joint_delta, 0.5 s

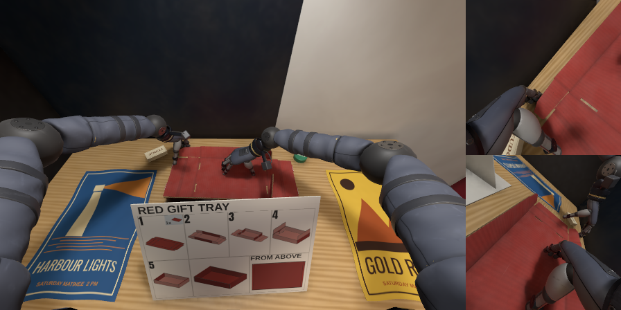R joints 73 21 -103 64 118 -41 -61, 574 -26 816, 1 1 -100, 7 100 1, 96, tips 15 -12 123, 22 106 124, 4 106 124, -13 107 122, -28 104 102. L joints 86 29 -122 62 94 -33 21, 666 225 830, -17 5 -98, -94 28 18, 96, tips 15 12 123, 21 -106 124, 4 -106 126, -13 -107 122, -28 -104 102. Torso joints 729. Base. Head 0 49. Camera 126 -1 1438, 66 0 -75, 0 -100 0

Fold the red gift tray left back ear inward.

R499486488483494493508499i500500500m498503502r500500500l500500500 L508520495543461504542500t500499500i500500500m500501499r500500500 B500500500 E500501
